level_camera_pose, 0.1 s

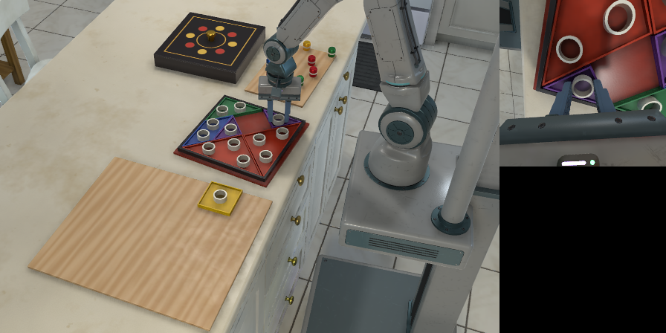R 79 1065 1301, 0 100 0, -100 1 6, 33. Base. Camera 1096, 0 69 72, 100 0 0
R520766575500600500400501506033 B500500500

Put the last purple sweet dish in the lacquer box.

R520766575500600500400501506048
